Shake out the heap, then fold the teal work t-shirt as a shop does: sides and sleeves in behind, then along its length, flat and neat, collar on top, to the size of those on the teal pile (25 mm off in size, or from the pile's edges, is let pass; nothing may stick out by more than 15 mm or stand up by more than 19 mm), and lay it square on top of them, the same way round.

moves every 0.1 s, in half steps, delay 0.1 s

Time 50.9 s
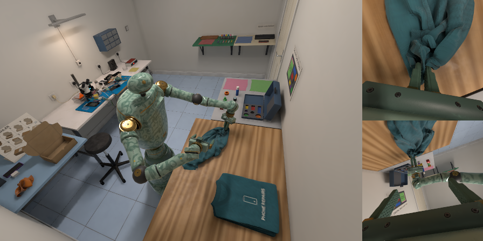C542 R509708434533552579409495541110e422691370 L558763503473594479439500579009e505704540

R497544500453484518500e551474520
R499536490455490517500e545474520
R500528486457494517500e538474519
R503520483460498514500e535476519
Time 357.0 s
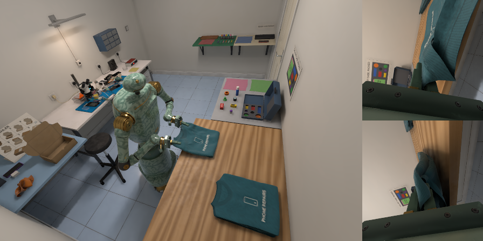C542 R464754468597518482483598506007e359752429 L483754515584518449483598507006e434751614

R527444490508502517500 L527446490506500517500
R527444490507500518500 L527446490507500516500
R525444492506500517500 L527444490506500517500
R527446493507500516500 L526444489506500517500e536508439
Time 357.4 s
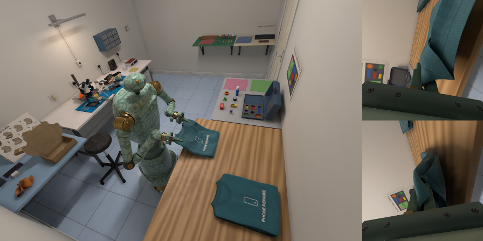C542 R471741465593531483470595511007e370756433 L489741512581531451471595511006e441753604

R528448492507500516500 L526448489506500514500
R531448489507500513500 L528448489504500510500
R531450489504500510500 L531450489504500510500
R530448487504502510500 L531448489504500510500
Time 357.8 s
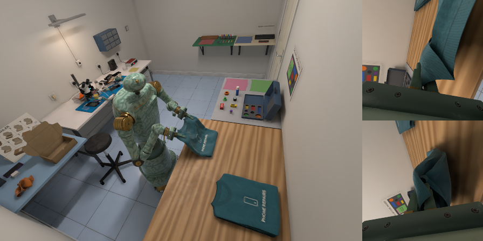C542 R477730463590541485461591515007e387757441 L495730510578541452461591514006e448754590

R530450487506502511500 L531448489504500510500
R531450489506500511500 L531448489504500510500
R531450489504500510500 L530450487504500510500
R528454489504500510500 L528452489504498510500
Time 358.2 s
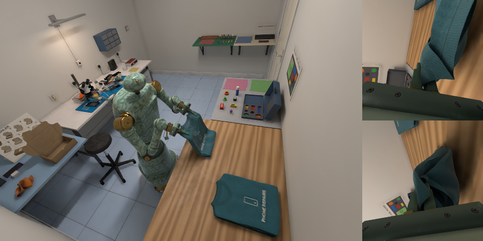C542 R484719461586549486453587518007e405753451 L502719507574548453454587518005e455750572

R516470493 L517468494
hold
R499496501
hold
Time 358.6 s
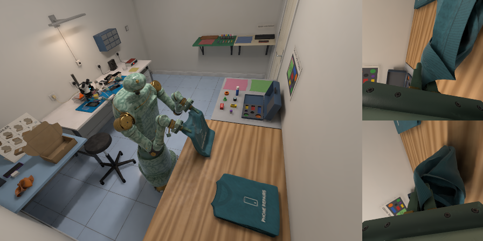C542 R487714459584552487450585519007e411751454 L505713506572552454451585518005e457748566

hold
hold
hold
hold
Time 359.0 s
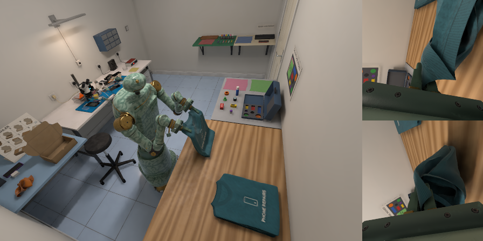C542 R487713459584552487451585519007e411751454 L505714506572552454451585518005e457748566

hold
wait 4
R492518503499500499500 L493518501500502500500
R484538504 L486538503499502499500
R482544504499500496500 L482544504497502497500
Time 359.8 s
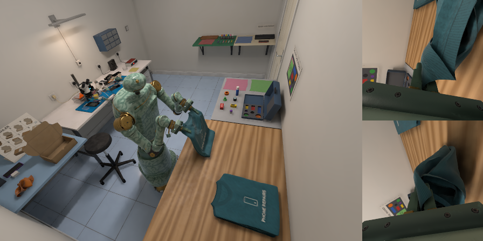C542 R486718460585552486451585519007e406753451 L504718506572551454451585518005e455750571

R482542507497500494500 L482544507499500496500
R479540507496500493500 L480542508497500494500
R477536508497500492500 L477538508497500492500
R476534510496500490500 L475534508496500490500
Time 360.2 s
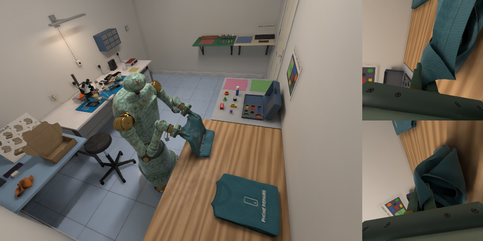C542 R482727461587546485456588517007e393756444 L500727508575547453456588517005e450753584

R475534508496500490500 L475534508496500490500
R475536508496500490500 L475536508496502490500
R476536510496500490500e441496466 L476536510496502490500
R476536510496500490500e445494467 L476536510496500490500
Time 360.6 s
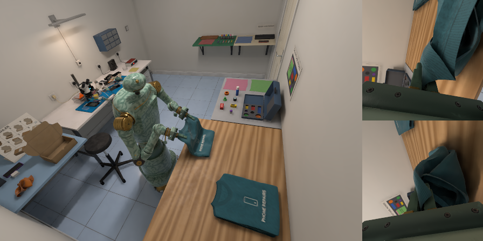C542 R476735463591539483463592514007e379757437 L495735510578539451463592514005e444754597

R476536510494498489500e445494476 L476536510494500489500
R475538508494498486500e442494479 L473538510494500486500
R473538510494500483500e444490480 L473538510493500484500e473492547
R473538510494500483500 L474536511493500484500e474490542
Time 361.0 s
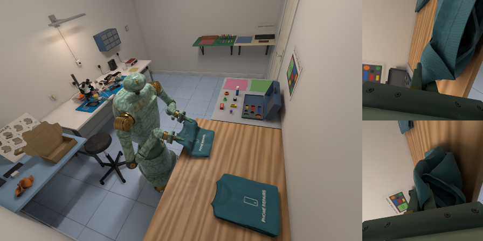C542 R471744465594528482473596510007e367755432 L489744512581529450473596510005e438753607

R474538511493500484500 L474536511494500483500e472492537
R473538510492500483500 L473538510493498482500e470494530
R473536510493500484500 L476536510493500484500e472496522
R484522507496498490500 L483522506496500490500e483498514
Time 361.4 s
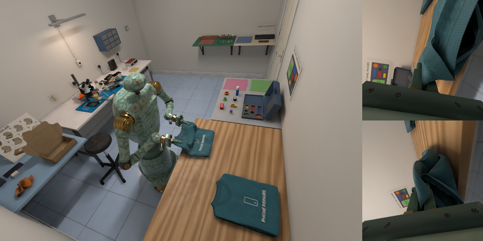C542 R465752468597516481485599506007e357753431 L483752514584516449485599505005e432752614

R496506501 Le496498504
hold
hold
hold
hold
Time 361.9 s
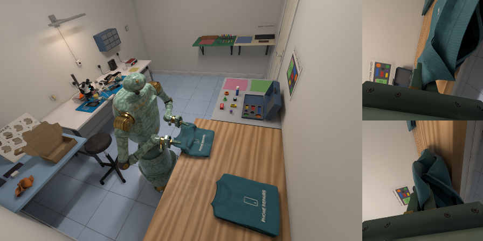C542 R464753468597514481487599505007e356753430 L483753514585514449486599504005e431752615

hold
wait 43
R492506503499500496500 L492506503499500496500
R483514508497500492500 L484514507497500492500
R479518510496500490500 L480516508499500490500
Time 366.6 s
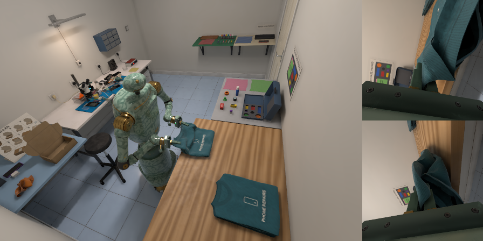C542 R463755469598511481490599504007e354752431 L481755515585511449489599504005e430752616

R480518508497500492500 L480518508499500490500
R482518507497500492500 L482518507496500490500
R480518508497500492500 L482518507497500492500
R482518507497500492500 L483516508497498492500
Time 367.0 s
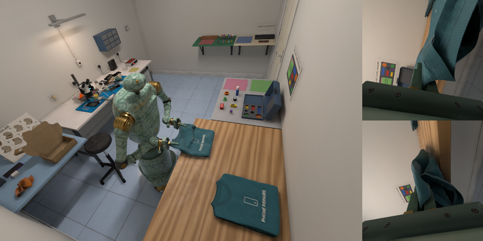C542 R458759470598504481496600502007e350752432 L477759517586504448496600502005e426751617

R484518504497500492500 L484518507497498492500
R486520503494500491500 L486520506497500492500
R487520504494500491500 L487518504497500492500
R486518506497500492500 L486518506496500490500
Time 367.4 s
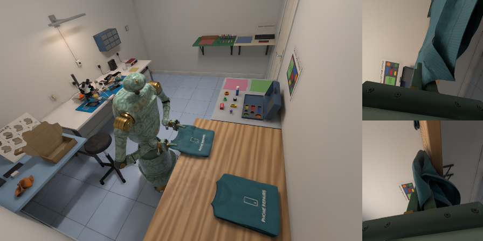C542 R455763471598497481503600498007e348752433 L474763518586497449503600500005e424752618

R486516506499500493500 L486518506497500492500
R492510503497500494500 L492510503499500496500
R497504503
L500500500
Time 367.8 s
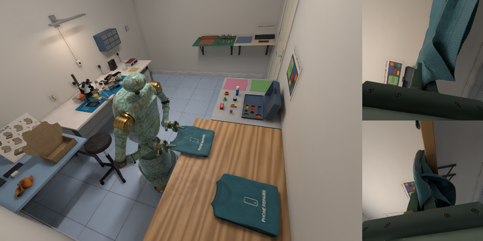C542 R453766472598493481507600497007e348752434 L472765519586494449506600498005e423752617

hold
hold
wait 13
R499496499500500497508 L499498501499500496510
R497494500499500493523 L497494500496502493525
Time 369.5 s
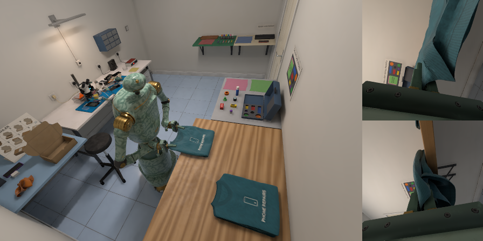C542 R453765472598492481507600497013e348752434 L472765519586492449508600498015e423752617

R497494500497500492500 L497494500494502491500
R499494501497500492515 L497496503496500490516
R499494501497500492500 L496494501497500492500
R497496500496500490510 L496496501497500492509
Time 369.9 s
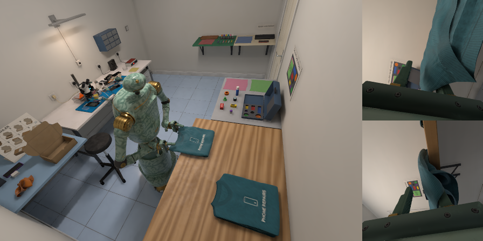C542 R453764473597486481514599495045e348752434 L471764519585485449514599495046e423752617

R494502500496500490500 L496502501496500490500
R494508503494500489510 L493508501494500489510
R493512504496500487500 L492512500494500486500
R493512504496500487510 L492512500494500486510
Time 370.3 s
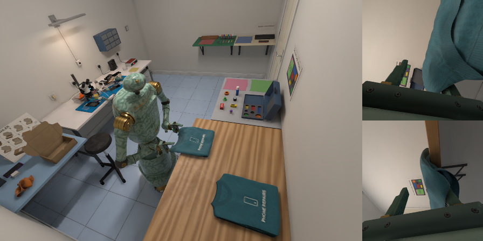C542 R452766473595476482522597492065e349753435 L470766519583476449523597491065e423753615

R493512504494500489500 L492510503496500487500
R491512506494500489510 L492510503496500487510
R491512506496500487500 L493512501496498487500
R493512504496500487505 L492512500494500489505
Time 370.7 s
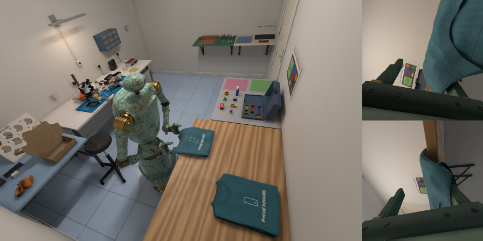C542 R450768474593467483532594488085e351755438 L468768520580466451533594488085e422755612

R491516506497500492500 L489516500496500493500
R490522507497500494506 L487524501499500496506
R489526508499500496500 L484526501499500496500
R489526508499500496506 L486526503499500496506
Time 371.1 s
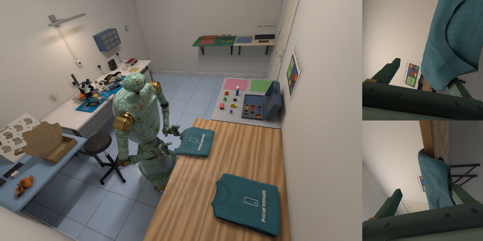C542 R448773476591461484537592486096e353756441 L465773520578461451537592485096e420757608

R489526508 L487526501499500496500
R487526507499500496506 L486526500499500496506
R487526507499500496500 L486526500499500496500
R490524507 L487524501499500496500
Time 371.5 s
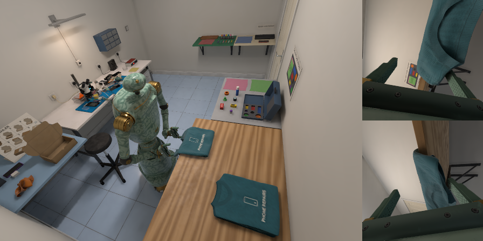C542 R445779478589458484540590485108e354758445 L462779520576457452540590484108e418758604

R494514506499500499500 L493514501
R499504501
hold
hold
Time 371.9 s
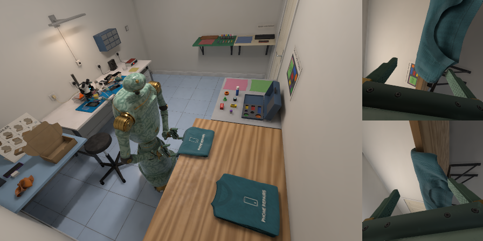C542 R445781478589457485541590485108e354758447 L461781520576456452541590484108e417759603

hold
hold
hold
hold
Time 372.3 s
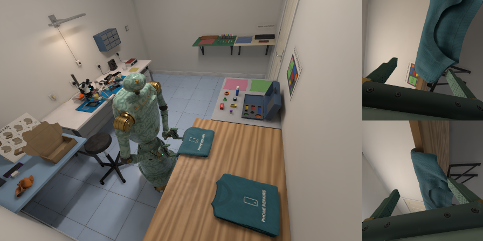C542 R445781478589457485541590485108e354758447 L461781520576457452541590484108e417759603

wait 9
R524500490499502496500 L526500489499500496500
R550500482497502492500 L550500479497498494500
R561500479497500492500 L561500473496498493500
R554498480497500492500 L555496476497500492500
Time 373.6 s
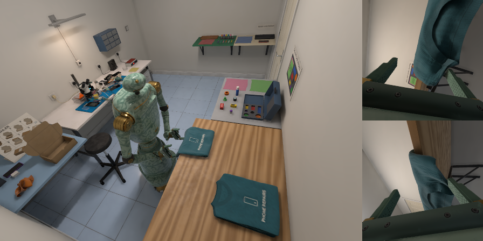C542 R452781476587453485544588483108e362760448 L468781517575454453544588483108e421760597

R535484487494500489500 L537482483497500489500
R518470493494500486500 L518470493494500486500
R513462496494500483500 L510464496494500483500
R510462496494500483500 L510462496494500483500
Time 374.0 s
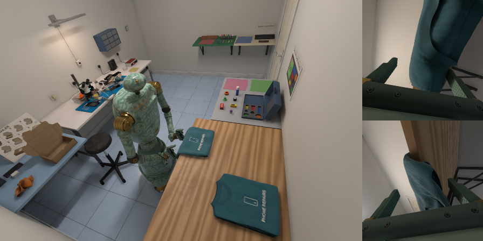C542 R459777473582444487553583480108e368761448 L475776514570445455553583480108e426760593

R510464496493500484500 L511464497493500484500
R508466497493500484500 L508466497493500484500
R504478499496500490500 L504478499496500490500
L500492500499500496500
